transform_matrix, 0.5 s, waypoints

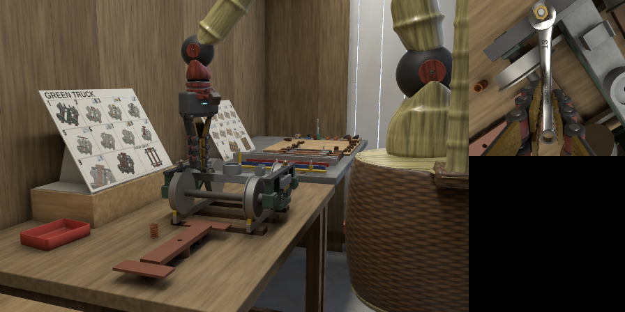R 565 87 170, 2 -1 -100, -54 -84 0, 12. Base. Camera 62 1103 364, 37 -92 -16, -93 -37 -1
matrix: 0.841 -0.541 0.015 0.565 -0.541 -0.841 -0.013 0.087 0.020 0.003 -1.000 0.170; gripper: 0.012
base: 0.000 0.000 0.000

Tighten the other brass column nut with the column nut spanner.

matrix: 0.630 -0.777 0.012 0.586 -0.776 -0.630 -0.017 0.111 0.021 0.001 -1.000 0.170; gripper: 0.000
